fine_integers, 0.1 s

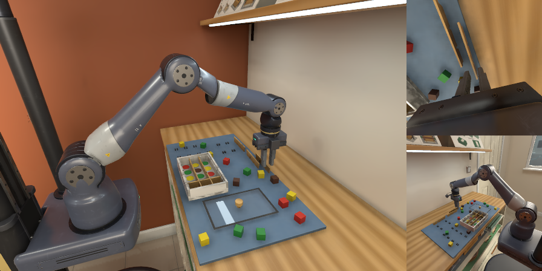R 660 38 49, 0 0 -100, 100 -5 0, 20. Base. Camera 250 -600 509, 23 88 -42, 96 -27 -5
66012,3785,4887,-22781,-21620,83,1969,0,0,0

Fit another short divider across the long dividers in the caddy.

66105,3832,3918,-22791,-21629,57,1969,4,-3,-5
